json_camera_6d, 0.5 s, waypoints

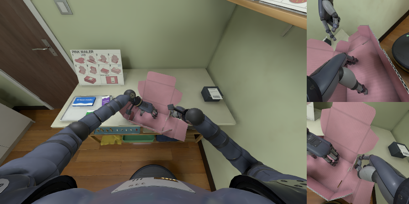R 119 101 637, -34 60 72, 26 -68 69, 0, tips 33 78 95, 29 110 121, 5 40 64, -10 38 59, -22 37 55. L -39 104 750, 2 61 79, -99 -12 11, 89, tips 13 7 124, 21 -99 126, 4 -97 124, -12 -102 121, -28 -100 105. Base. Head 0 52. Camera 1450, 0 -62 -79
{"right": {"position": [0.119, 0.101, 0.637], "rotation": [-0.905, -0.420, -0.069, 0.263, -0.678, 0.686], "gripper": 0.000, "thumb": [0.033, 0.078, 0.095], "index": [0.029, 0.110, 0.121], "middle": [0.005, 0.040, 0.064], "ring": [-0.010, 0.038, 0.059], "little": [-0.022, 0.037, 0.055]}, "left": {"position": [-0.039, 0.104, 0.750], "rotation": [-0.162, 0.783, -0.601, -0.987, -0.119, 0.111], "gripper": 0.089, "thumb": [0.013, 0.007, 0.124], "index": [0.021, -0.099, 0.126], "middle": [0.004, -0.097, 0.124], "ring": [-0.012, -0.102, 0.121], "little": [-0.028, -0.100, 0.105]}, "base": [0.000, 0.000, 0.000], "head": [-0.001, 0.907]}

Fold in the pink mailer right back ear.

{"right": {"position": [0.064, 0.090, 0.653], "rotation": [-0.667, -0.740, -0.085, 0.549, -0.566, 0.615], "gripper": 0.000, "thumb": [0.033, 0.078, 0.095], "index": [0.029, 0.110, 0.121], "middle": [0.005, 0.040, 0.064], "ring": [-0.010, 0.038, 0.059], "little": [-0.022, 0.038, 0.055]}, "left": {"position": [-0.039, 0.112, 0.756], "rotation": [-0.163, 0.775, -0.610, -0.987, -0.133, 0.095], "gripper": 0.093, "thumb": [0.015, 0.006, 0.125], "index": [0.020, -0.101, 0.126], "middle": [0.004, -0.103, 0.125], "ring": [-0.012, -0.102, 0.121], "little": [-0.028, -0.101, 0.104]}, "base": [0.000, 0.000, 0.000], "head": [-0.003, 0.907]}
